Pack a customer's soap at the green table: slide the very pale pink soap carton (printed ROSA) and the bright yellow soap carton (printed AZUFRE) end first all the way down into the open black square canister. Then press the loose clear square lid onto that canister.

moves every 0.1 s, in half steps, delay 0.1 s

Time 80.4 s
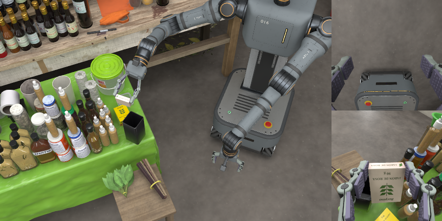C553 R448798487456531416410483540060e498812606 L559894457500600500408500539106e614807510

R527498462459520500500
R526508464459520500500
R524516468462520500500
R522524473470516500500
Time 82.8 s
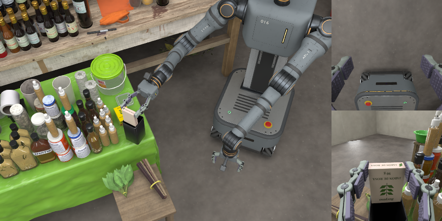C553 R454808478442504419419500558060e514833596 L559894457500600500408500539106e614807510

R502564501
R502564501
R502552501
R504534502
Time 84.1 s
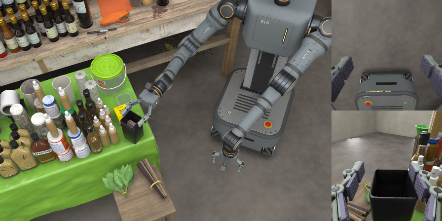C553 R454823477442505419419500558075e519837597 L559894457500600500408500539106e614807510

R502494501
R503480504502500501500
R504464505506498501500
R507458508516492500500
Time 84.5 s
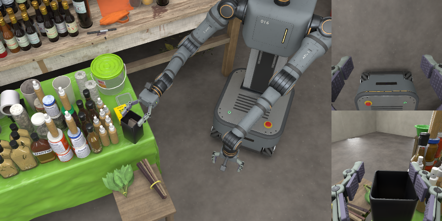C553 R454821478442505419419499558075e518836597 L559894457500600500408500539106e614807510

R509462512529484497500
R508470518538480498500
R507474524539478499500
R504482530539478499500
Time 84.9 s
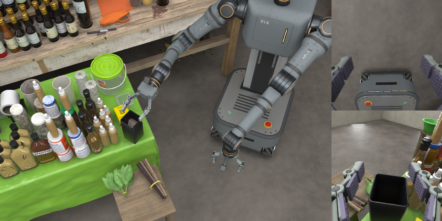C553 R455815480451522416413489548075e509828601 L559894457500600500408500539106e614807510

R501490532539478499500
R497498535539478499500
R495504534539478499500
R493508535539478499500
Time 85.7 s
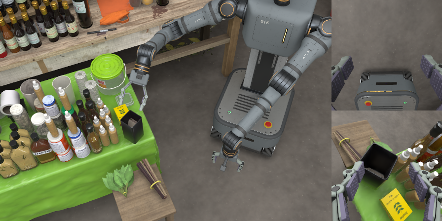C553 R452817492473562427404475515075e499814601 L559894457500600500408500539106e614807510

R487520527539480499500
R487520525539480499500
R486522522539480499500
R484522521539480499500
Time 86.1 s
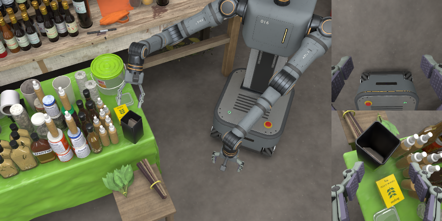C553 R449821496482579441403475496075e499814591 L559894457500600500408500539106e614807510

R485524519539480499500
R484524516541480500500
R485526515541480500500
R485528510541480500500
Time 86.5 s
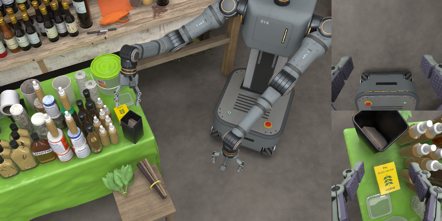C553 R447826499489590457404479480075e500811580 L559894457500600500408500539106e614807510

R486530508540480501500
R488530505538482500500
R491530504538482502500
R495530502529486502500
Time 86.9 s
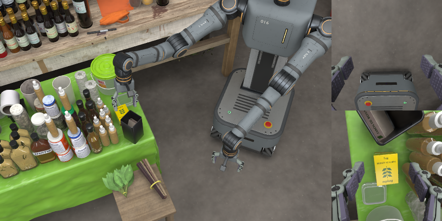C553 R444831500495597478408487463075e503804566 L559894457500600500408500539106e614807510

R496530500521490503500
R497520501
hold
hold
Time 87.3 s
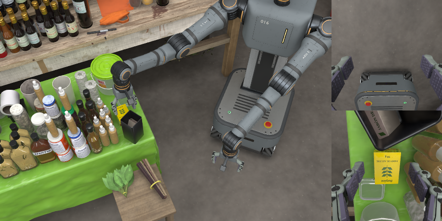C553 R443836500496599490410492456075e505798558 L559894457500600500408500539106e614807510

R502498501
R502498501
hold
R502498501
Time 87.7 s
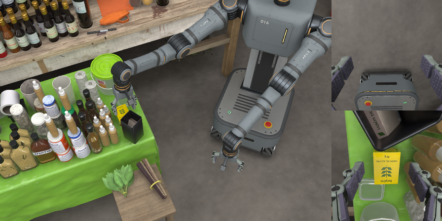C553 R443837500495599490410491457075e505798558 L559894457500600500408500539106e614807510

R503510499
R504524497
R504546493501502503500
R503560490
R502560492
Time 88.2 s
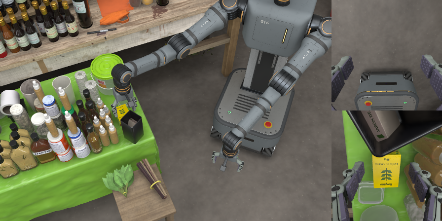C553 R443842499494599490410491457075e506799558 L559894457500600500408500539106e614807510

R500546496
R501528498
R503516499
hold
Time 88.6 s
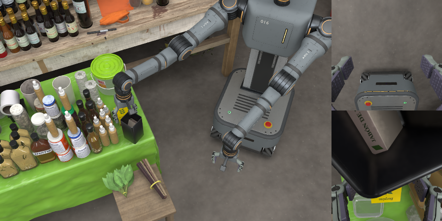C553 R442851497494599491410491458075e507799557 L559894457500600500408500539106e614807510

R504502502502500501500
hold
R504496502500500500481
hold
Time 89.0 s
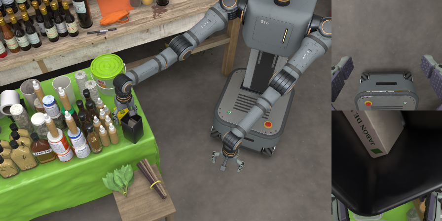C553 R442852497494599491410491457075e507798556 L559894457500600500408500539106e614807510

hold
hold
hold
hold
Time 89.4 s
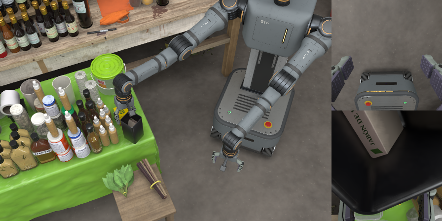C553 R442851497494599491410491457060e507798556 L559894457500600500408500539106e614807510

R504496505499500502495
hold
hold
R504498502
hold
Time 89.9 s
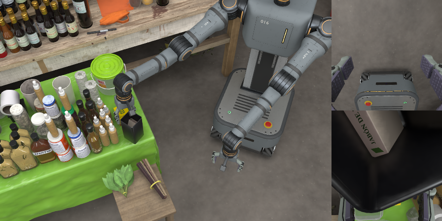C553 R442851497494599491410490458060e507800557 L559894457500600500408500539106e614807510

hold
hold
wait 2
R505484503
R504470505
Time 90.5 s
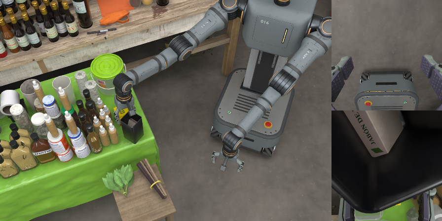C553 R442851497494599491410490457060e507800557 L559894457500600500408500539106e614807510

R505450507490506501500
R505436507478512502500
R508432507467516502500
R506436506461518504500
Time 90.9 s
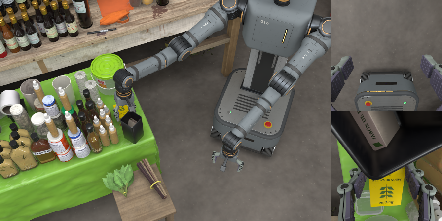C553 R443843498492598483408486463060e505806563 L559894457500600500408500539106e614807510

R507438504460520503500
R506440501460520503500
R506438501458520502500
R506438501458520502500
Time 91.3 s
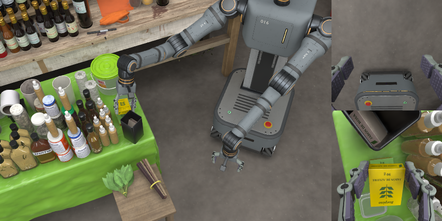C553 R444833498486591462405476478060e502812577 L559894457500600500408500539106e614807510

R506438501458520502500
R507438499460520503500
R507438499459520505500
R507438499459522505500
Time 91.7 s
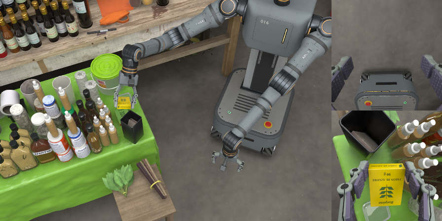C553 R444823498478579443404471497060e498813593 L559894457500600500408500539106e614807510

R510438499459520505500
R511438497460520503500
R512438495459520505500
R513438493457520504500
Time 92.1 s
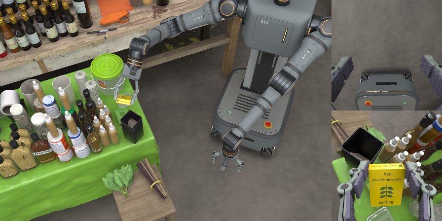C553 R446812497467562429406470517060e496807608 L559894457500600500408500539106e614807510

R514438492459520505500
R516440488460520503500
R520442484460520503500
R525448479459520505500
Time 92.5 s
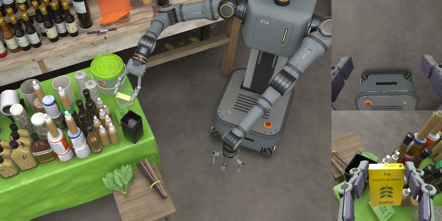C553 R447803496458544421410474534060e495800615 L559894457500600500408500539106e614807510

R528454474459520505500
R530462471459520505500
R530476466459520505500
R531494464459520505500
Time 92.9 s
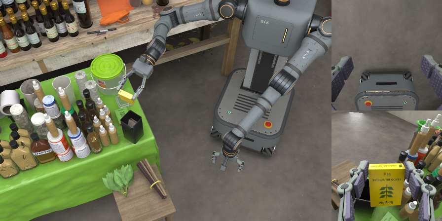C553 R452795490446521419416484552060e499812611 L559894457500600500408500539106e614807510

R526514469459520505500
R520532477461520504500
R513544489470516504500
R509546496480510503500
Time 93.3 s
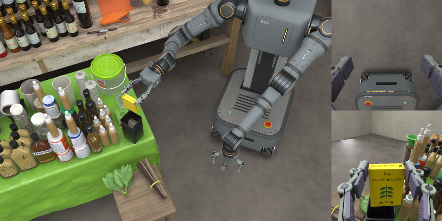C553 R456798485436500423423497564060e512831600 L559894457500600500408500539106e614807510

R504530500
hold
hold
hold
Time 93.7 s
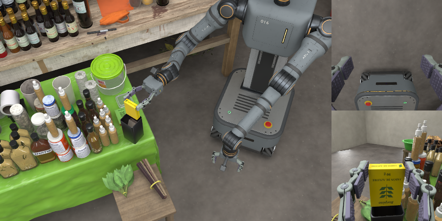C553 R457803484434495425425500567060e516835600 L559894457500600500408500539106e614807510

R500502504500502500500
R499510506
R499522506
R502530505
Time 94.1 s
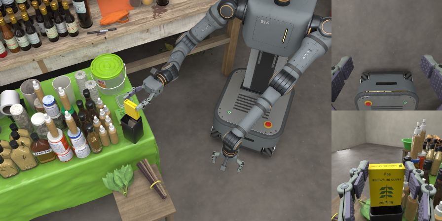C553 R456805485433495426426500567060e516835601 L559894457500600500408500539106e614807510

R503544504
R504554502502500501500
R502564501
R502564501
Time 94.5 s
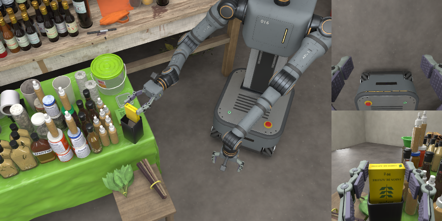C553 R456815485433495426426499567060e520838602 L559894457500600500408500539106e614807510

R502552501
R502534501
R502516501
hold
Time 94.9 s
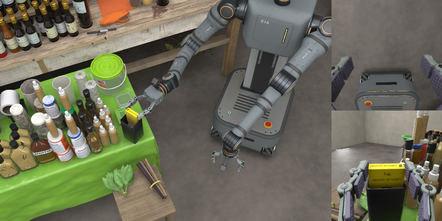C553 R456820485433493426426499567060e522840602 L559893457500600500408500539106e614807510

hold
L502500501
hold
hold
R499500502
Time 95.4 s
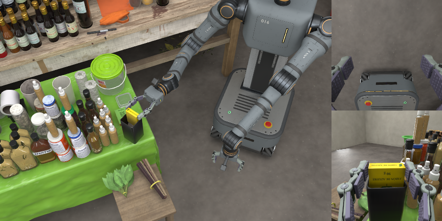C553 R456821485433493426426499567060e523840602 L559894457500600500408500539106e614807509

R501488503
R503486506502502496500
R508486511
R509488512
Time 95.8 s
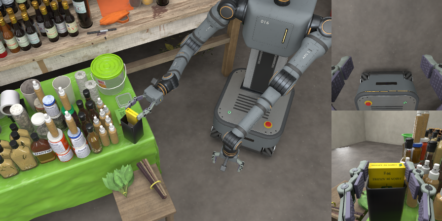C553 R456820485433496426426500567060e521839603 L559894457500600500408500539106e614807509

hold
hold
R502498501
hold
hold
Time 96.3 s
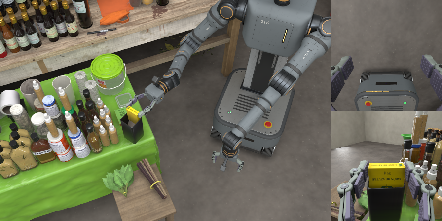C553 R457819486433495426426500567060e521839604 L559894457500600500408500539106e614806509

hold
R502500501
R502504501
R502508501
R502510501
R502510501
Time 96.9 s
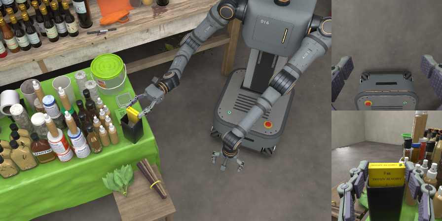C553 R457821486433495426426500568060e522840604 L559894457500600500408500539106e614806509

R502512501
R502496501
hold
hold
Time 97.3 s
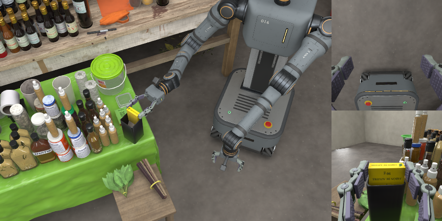C553 R457821486433495426426500567060e522840604 L559894457500600500408500539106e614806509

hold
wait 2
R502498501
R502500501
R498498499
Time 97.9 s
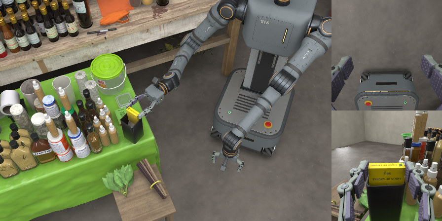C553 R457821486433495426426500567060e522840604 L559894457500600500408500539106e614806509

R496498495
R494496490
R492496486
R490496485
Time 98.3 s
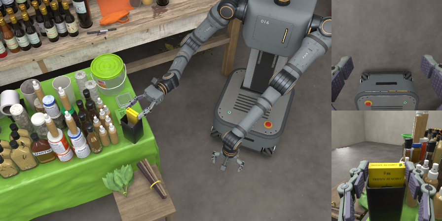C553 R456820485433495426426500567060e522840602 L559894457500600500408500539106e614806509

R490496485
R490498485
R490498485
R492498486
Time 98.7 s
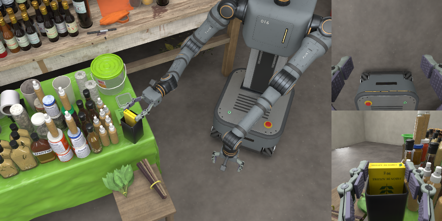C553 R454820482433495426426500567060e522840598 L559894457500600500408500539106e614806509

R492498489
R495492493
R499486497
R509484509
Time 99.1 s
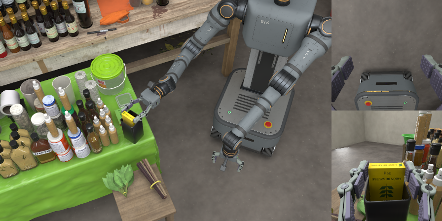C553 R452820480433496426426500567060e522840595 L559894457500600500408500539106e614806509

R519486524
R526494532
R527496533
R520498522
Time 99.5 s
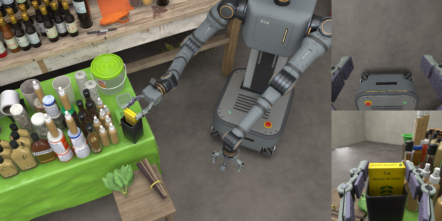C553 R456819485433496426426500567060e521839601 L559894457500600500408500539106e614806509

hold
hold
hold
hold
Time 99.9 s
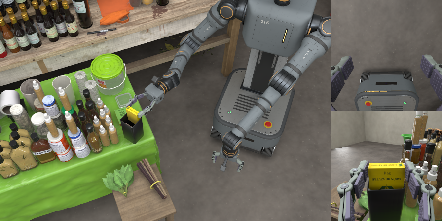C553 R457819486433495426426500567060e521839603 L559894457500600500408500539106e614806509

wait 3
R501500503
R501506503
R501510503
R502512501
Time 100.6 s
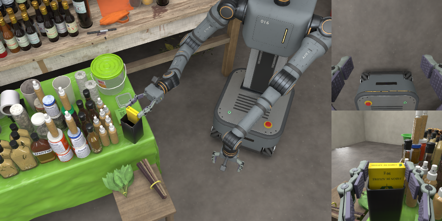C553 R457820486433495426426500567060e521839603 L559894457500600500408500539106e614806509

R502512501
R502512501
R502510501
hold
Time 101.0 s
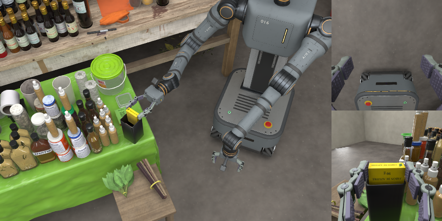C553 R457822486433495426426500567060e522840603 L559894457500600500408500539106e614806509

hold
hold
R504496502500500500515
hold
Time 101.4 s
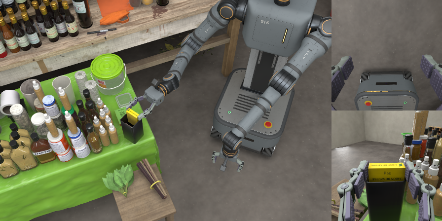C553 R457823486433495426426500567061e523840603 L559894457500600500408500539106e614806509

hold
hold
R502496501
R498486508498502499500
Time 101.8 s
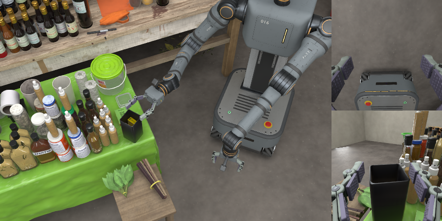C553 R457823486433495426426500567075e523840603 L559894457500600500408500539106e614806509

R493474517498506495500
R488476526498516487500
R486484529495524479500
R487496532495530472500
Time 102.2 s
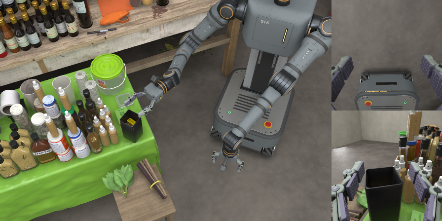C553 R455820490427499432432505573075e521839604 L559894457500600500408500539106e614806509

R488500530493532471500
R487502532496534470500
R488502530496534470500
R488504530496534470500
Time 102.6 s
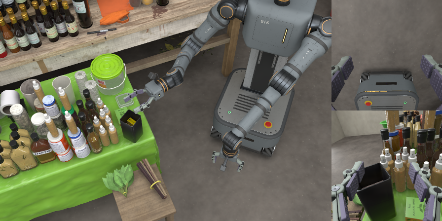C553 R452820495416512447450519584075e523840598 L559894457500600500408500539106e614806509

R488506530494534469500
R486508529493534471500
R488508530494532469500
R488508530496532470500
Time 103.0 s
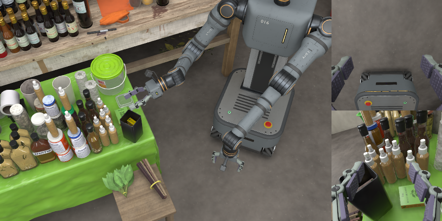C553 R450822500410526464472530591075e524840591 L559894457500600500408500539106e614806509

R491506529496532470500
R491508529496534470500
R491508529494534469500
R489510528494534469500
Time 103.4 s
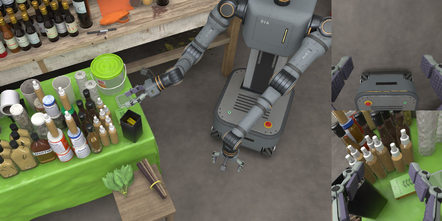C553 R448824505411542481497535593075e523838584 L559894457500600500408500539106e614806509

R489510528493534471500
R491510529495534472500
R494510528496532470500
R494510528496532470500
